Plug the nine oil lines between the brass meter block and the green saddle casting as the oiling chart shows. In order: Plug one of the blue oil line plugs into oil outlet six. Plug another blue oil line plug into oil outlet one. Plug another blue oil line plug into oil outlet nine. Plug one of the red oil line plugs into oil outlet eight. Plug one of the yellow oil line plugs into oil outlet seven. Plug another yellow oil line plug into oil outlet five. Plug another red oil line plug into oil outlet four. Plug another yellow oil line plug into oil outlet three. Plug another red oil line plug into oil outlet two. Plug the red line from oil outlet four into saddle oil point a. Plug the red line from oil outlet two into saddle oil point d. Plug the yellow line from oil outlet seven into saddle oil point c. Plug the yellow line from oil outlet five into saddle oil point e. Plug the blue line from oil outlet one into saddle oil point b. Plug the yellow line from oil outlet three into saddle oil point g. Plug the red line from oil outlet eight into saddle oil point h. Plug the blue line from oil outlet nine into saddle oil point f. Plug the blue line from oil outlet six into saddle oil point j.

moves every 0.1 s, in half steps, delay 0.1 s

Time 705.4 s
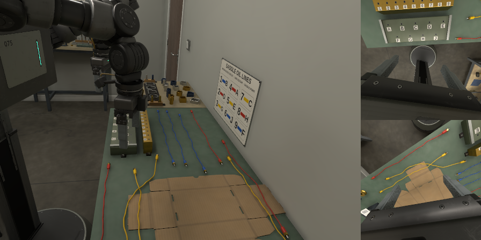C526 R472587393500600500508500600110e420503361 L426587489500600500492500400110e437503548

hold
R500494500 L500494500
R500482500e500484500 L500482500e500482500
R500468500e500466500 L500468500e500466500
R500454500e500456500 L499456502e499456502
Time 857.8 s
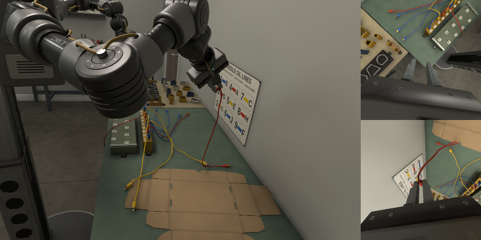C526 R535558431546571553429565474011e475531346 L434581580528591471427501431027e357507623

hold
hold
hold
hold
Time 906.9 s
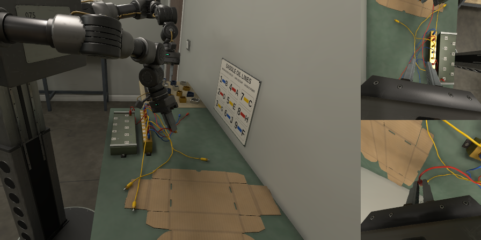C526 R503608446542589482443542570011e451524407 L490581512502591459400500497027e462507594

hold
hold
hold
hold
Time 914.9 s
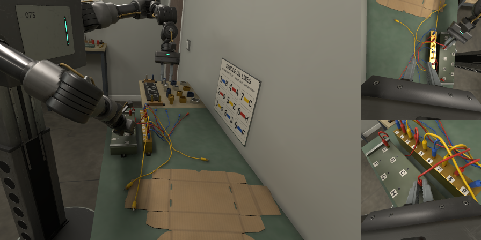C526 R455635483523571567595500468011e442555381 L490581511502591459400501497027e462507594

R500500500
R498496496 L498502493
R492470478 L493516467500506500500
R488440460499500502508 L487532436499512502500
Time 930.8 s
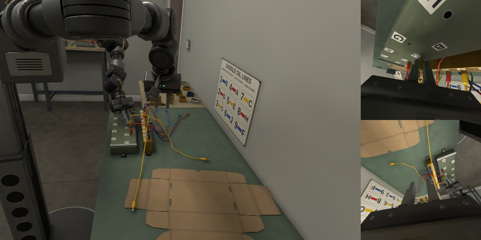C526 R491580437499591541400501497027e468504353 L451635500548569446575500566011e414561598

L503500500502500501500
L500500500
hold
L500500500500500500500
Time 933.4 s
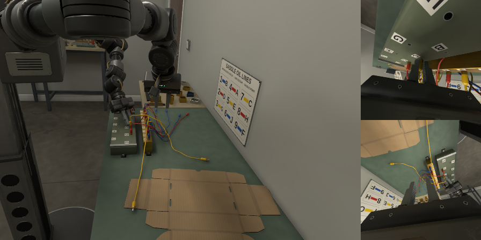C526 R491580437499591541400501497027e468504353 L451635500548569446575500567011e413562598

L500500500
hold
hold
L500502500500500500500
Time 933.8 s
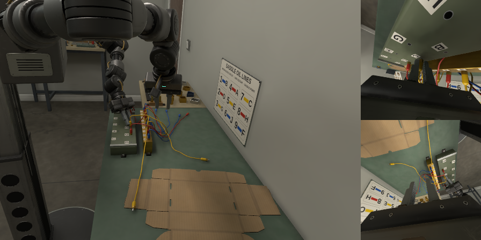C526 R492581437499591541400500497027e468504352 L451635500548570447575500566011e414562598

hold
L500502500502500501500
L500500500
L500500500502500501500
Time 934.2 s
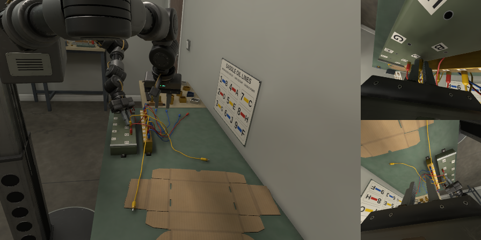C526 R491580437499591541400501497027e468504352 L451635500548570447575500566011e414561598

hold
hold
hold
L499502502
L499506502
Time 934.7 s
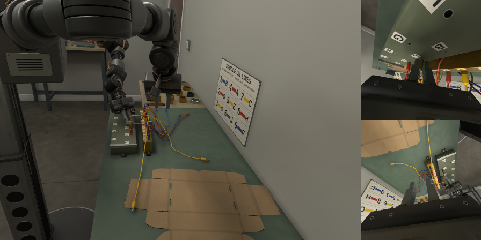C526 R491580437499591541400501497027e468504352 L451635500547571447575500566011e415561598

L499510502
L499514502
L500518500
L500522500
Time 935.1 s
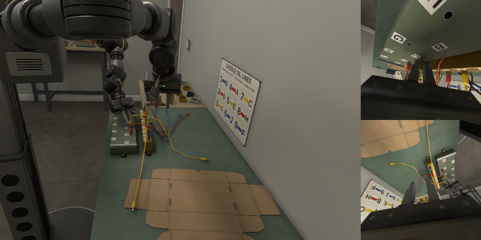C526 R491580437499591541400501497027e468504353 L451635500548570447575500567011e414562598

L500526500
L500530500
L500534500
L499534502
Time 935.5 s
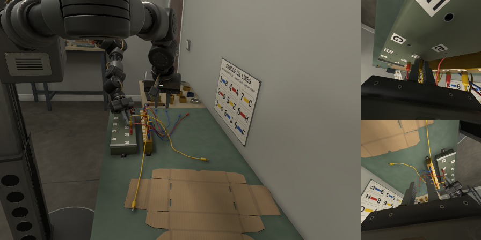C526 R491580437499591541400501497027e468504353 L451636500549569446574500567011e413563598

L502498501500500500500
hold
L502496501
hold
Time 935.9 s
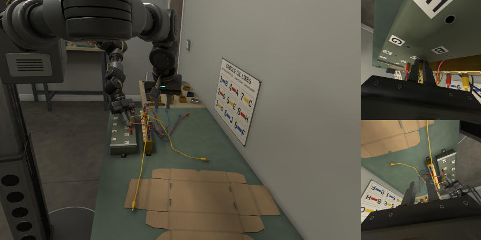C526 R492581436499591541400500497027e468504352 L451637500548569446574500567011e412564598

hold
hold
hold
L502494501
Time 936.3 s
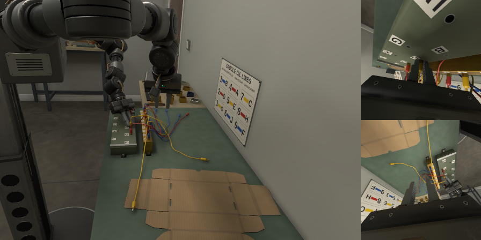C526 R491580437499591541400501497027e468504352 L451637500548569446575500567011e413563598

hold
hold
L499500502500500500500
hold
hold
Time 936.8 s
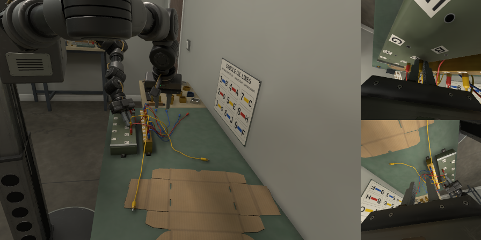C526 R491580437499591541400501497027e468504352 L451637500548569446575500566011e413563598

hold
L500500500
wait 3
L500500500500500500510
L500500500500500500508
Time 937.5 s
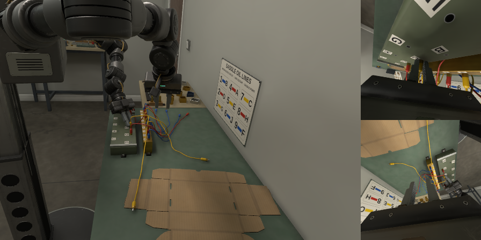C526 R491580437499591541400501497027e468504353 L451637500548569446575500567011e413563598

hold
hold
L498494503
L488472516498500499500
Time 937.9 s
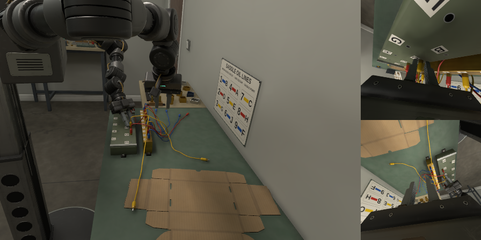C526 R491580437499591541400500497027e468504353 L451636500548569446575500567019e413563598

L479448527498500499503
L479424524
L486408515500500500506e514424524
L495400506e530408511
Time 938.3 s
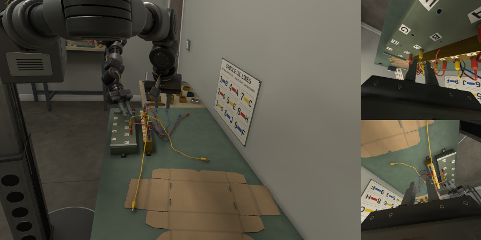C526 R491580437499591541400501497027e468504352 L447623504549568445575500567025e411556604

L499406502e532404505
L500420500e528412499
R500500500 L500444500
L499472502
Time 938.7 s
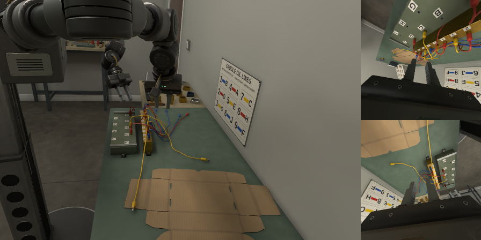C526 R491581436499591541400500497027e468504352 L447605505549568446575500567025e416537606

L499492502500500500503
hold
hold
hold
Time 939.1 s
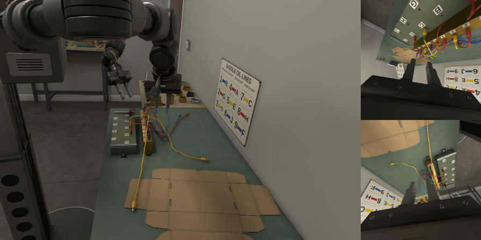C526 R491580437499591541400501497027e468504353 L447603505549568446574500567028e417533605

hold
hold
hold
B500500499
B500500493
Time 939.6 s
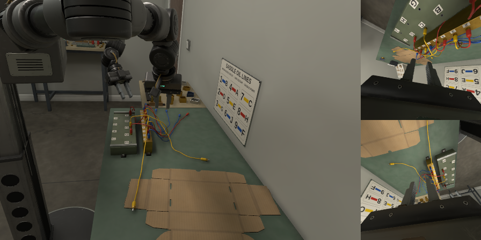C526 R491581437499591541400501497027e468504353 L447603505549568446575500567028e417533605

B500500482
B500500468
R499500494 B500500457
L499498494 B500500447
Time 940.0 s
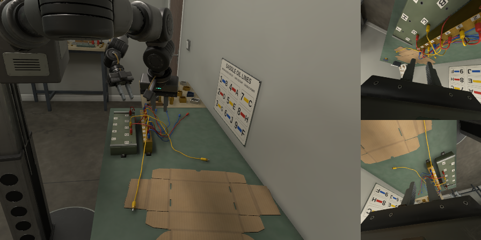C526 R489580428502591541400500504027e462504347 L449603500545568442579500561028e424533602

R498500496 B500500439
L500500497 B500500433
B500500428
B500500424
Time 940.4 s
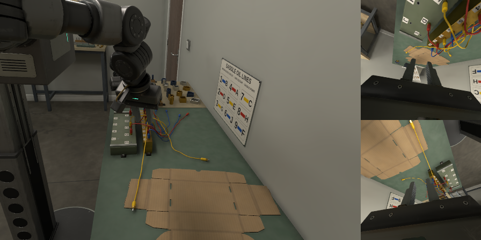C526 R478581404510591540403500523027e437504331 L453603481533568435589500545028e447533588

R498500499 B500500424
B500500425
B500500431
B500500436
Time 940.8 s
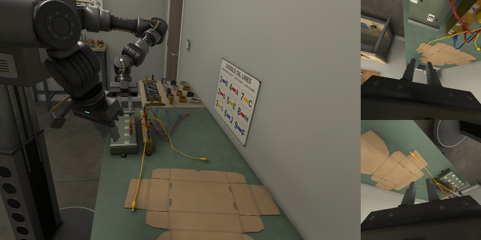C526 R459581378519591537411500545027e403504316 L453603459517569429597500523028e472533565

B500500444
B500500452
B500500463
R502500504 B500500474
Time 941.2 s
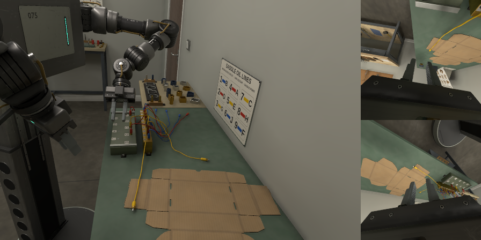C526 R443581363525591533419501559027e375504311 L450603444505569427600500507028e487533543

L500500503 B500500486
R505498504 L502500504
hold
hold
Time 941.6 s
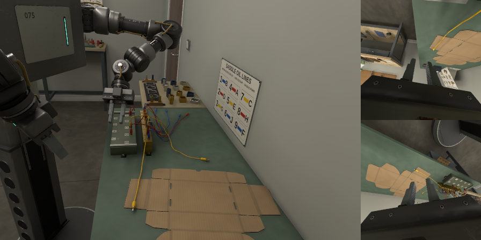C526 R439581360526591532421501562027e367504311 L449603441503569427600500503028e491533537

hold
hold
L504506488502484517500
L512512479503468532500
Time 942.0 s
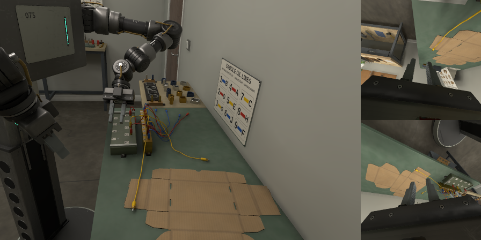C526 R439580360526591532421501562027e368504311 L449603441503569427600502505028e491533537

L517516468504456544500
L521518463505448552500
L521520460505444555500
L520520462505440555500e501488447
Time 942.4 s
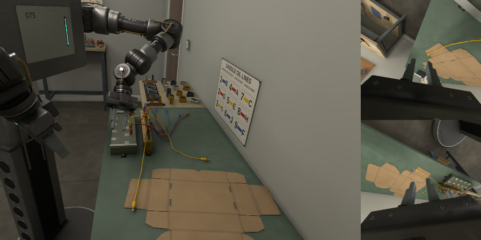C526 R440581360526591532421501562027e368504311 L453607434503572430585535539028e491531529

L518520464506440553500e498492448
L520520462506438553500e497504455
L521520460505438552500e496508459
L522520462505438552500
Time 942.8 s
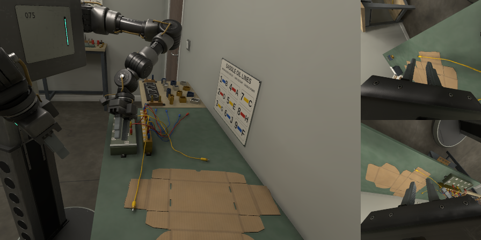C526 R439580360526591532421501562027e368504311 L457611425503576435539559571028e491531518

L520520462505438552500
L520520462505436549500
L521520463506436548500
L520520462505434549500
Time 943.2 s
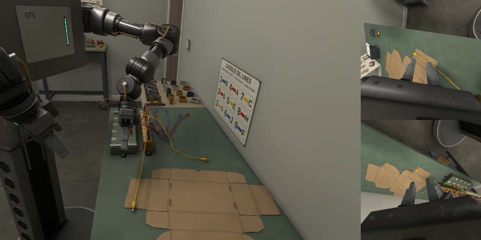C526 R439581360526591532421501562027e368504311 L462616417503580439479560577028e489535510

L521518460504434546500e489524466
L521520460505434545500e487524462
L521520460505432545500e484530465
L520520462504432544500e482534465
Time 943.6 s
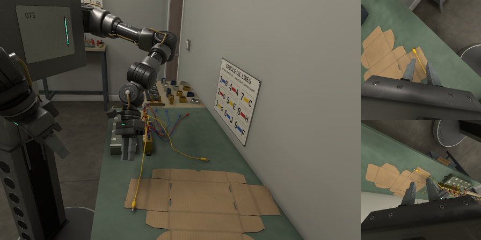C526 R439581360526591532421501562027e368504311 L467620408503583444427540555028e487541503

L520520462504432544500e480532464
L520520462504432541500
L522524459504440534500
L522530459503452528500
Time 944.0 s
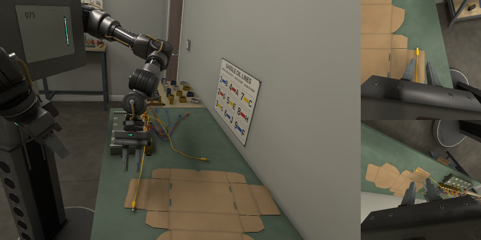C526 R439580360526591532421501562027e368504311 L471625399504586449401510510028e482548495

L518530464500472516500
L517528468501488506500
L512520479500498500500
L507510488
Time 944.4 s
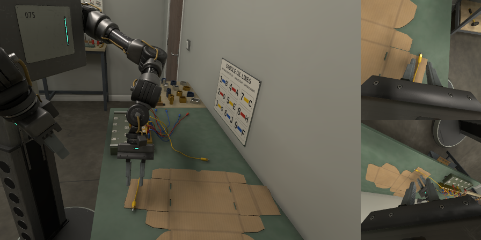C526 R439581360526591532421500562027e368504311 L475631391503587450400499492028e477554486

L502504497
hold
hold
L500500500
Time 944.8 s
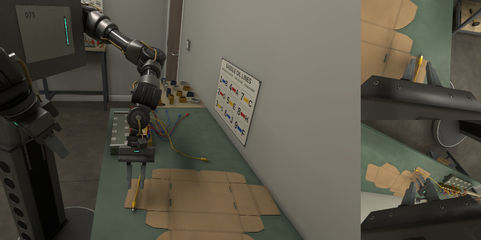C526 R439580360526591532421501562027e368504311 L476632390504587450400500492028e476554484

L500502500
L500510497493502499500
L498518493484504500500
L497526490477504500500
L496532489473504499500
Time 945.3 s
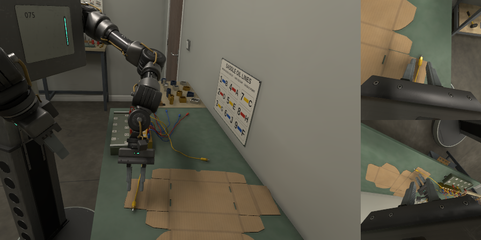C526 R439581360526591532421500562027e368504311 L476635389503584446400499493028e475557487

L497540490474504497500
L497544490477504497500e484546520
L498538493486502499500
L500524497
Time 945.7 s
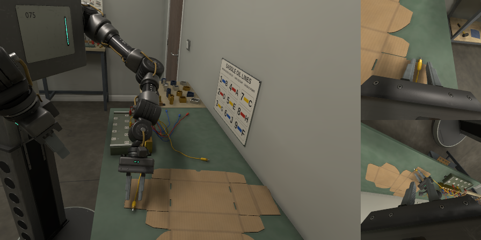C526 R439580360526591532421501562027e368504311 L475643387502573431400500497028e473568493

L500514500
L500506500498500499500
hold
L502502501
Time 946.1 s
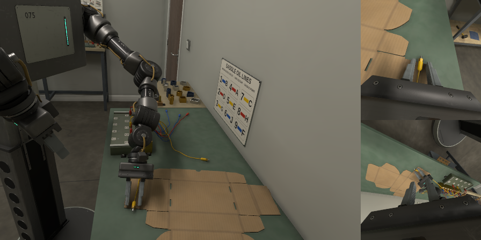C526 R439581360526591532421501562027e368504311 L475647386502571429400500497028e471571493

hold
L502502501500500500472
hold
hold
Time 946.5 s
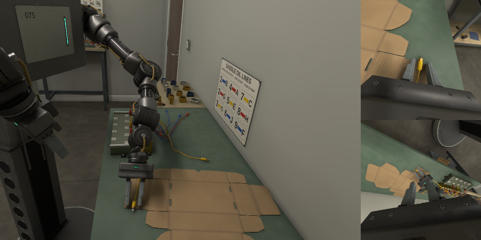C526 R439580360526591532421501562027e368504311 L475647386502570429400500497027e471571493

hold
L500502500
hold
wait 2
L500470500
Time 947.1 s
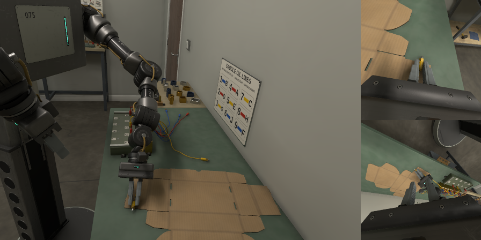C526 R439580360526591532421501562027e368504311 L475647387502570429400500497011e471571493

L502436501501502498500
L505416509502518484500
L508418519502536468500e545426517
L511436524501548460500e540424516
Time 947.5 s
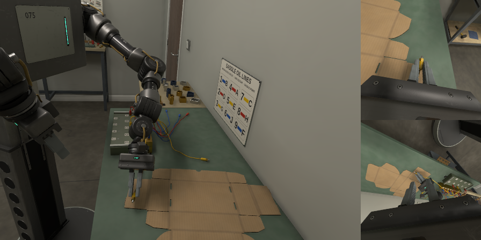C526 R440581360526591532421500562027e368504311 L476635387502571429400505502011e476564496

L513456528500552457500
L515466530500554454500
L515468530500554454500
L513468528499554456500
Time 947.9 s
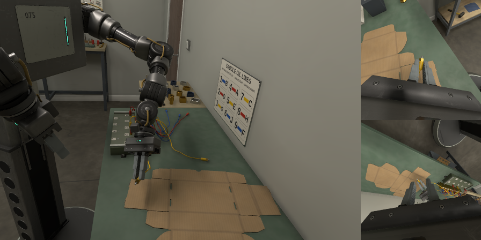C526 R439581360526591532421500562027e368504311 L478624393499571430415536538011e484550500

L515468530497554455500
L515466530497554455500e516442515
L515466530497554455500e513438515
L513468528496554456500e510444516
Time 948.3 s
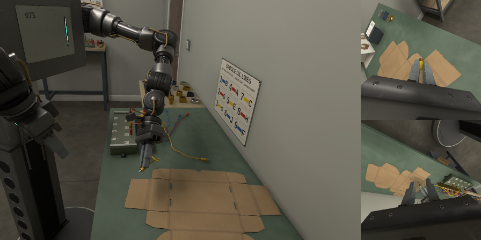C526 R439581360526591532421500562027e368504311 L482617400494571430454560565011e488538504

L512468527495552458500e509450512
L513472525495546461500
L511476521496538466500
L508482516497530475500
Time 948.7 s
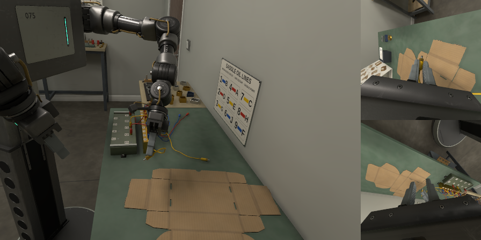C526 R439581360526591532421500562027e368504311 L485611406491572431502570572011e490527507

L506486512498522483500
L503492505497514490500
L502496504498508493500
hold
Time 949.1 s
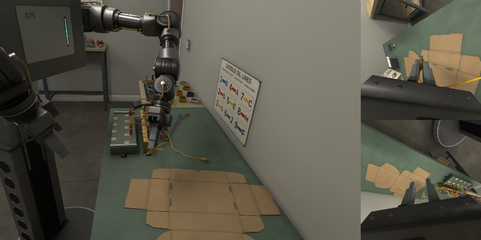C526 R439580360526591532421501562027e368504311 L486607408489572431525569568011e490522509

hold
hold
B500500503
B500500513
B500500528
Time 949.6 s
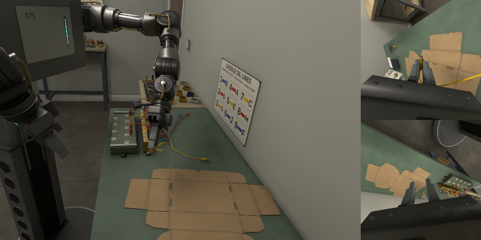C526 R440581360526591532421501561027e368504311 L486607409489571431526569567011e490522509

B500500543
R505498507 L505500507 B500500555
B500500563
B500500569
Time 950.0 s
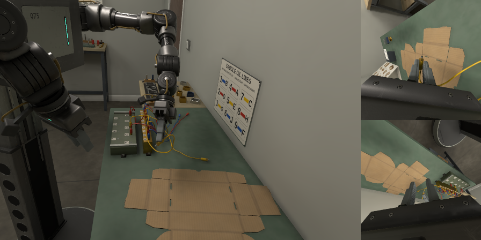C526 R452581371522591535414500552027e387504313 L493607424498572430518569570011e484522525

R499500502 L499498502 B500500571
B500500569
L497498500 B500500566
B500500559
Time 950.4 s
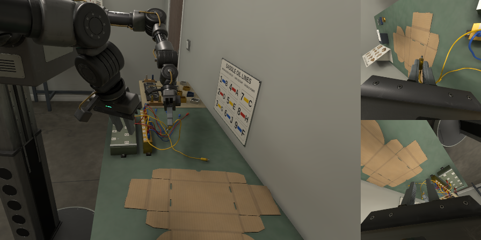C526 R472581393513591539405500532027e420504322 L500607454513571431503569572011e470522550

B500500550
L500500497 B500500537
B500500522
R497500495 B500500509
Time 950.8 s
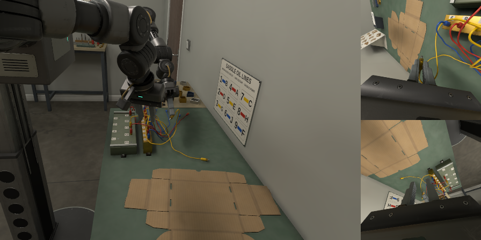C526 R482580412507591540401500517027e443504334 L500607476523571434491569572011e456522566

R498500493 L498500493
hold
hold
hold
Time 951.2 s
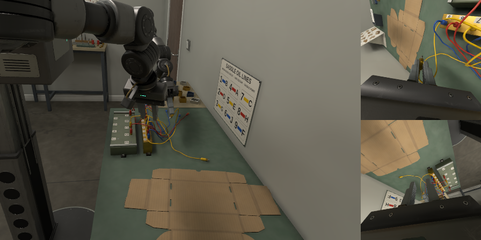C526 R483581413507591541401500515027e444504335 L500607478524571434490569572011e455522568

L496500505501502498500
L476500504505516487500
L455500505508534473500e493496522
L435502508512548461500e487508536
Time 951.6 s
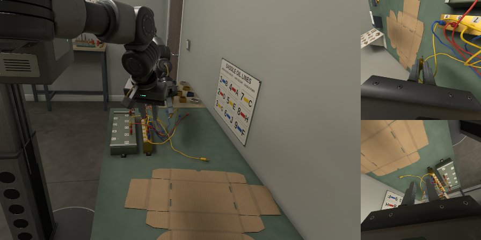C526 R483581413507591540401500515027e444504335 L498608478524572434497568573011e455521568

L422504512515556455500e485512542
L419504516514560453500e484508540
L419502516514562450500e485506539
Re502502501 L419502513514562450500e484504533
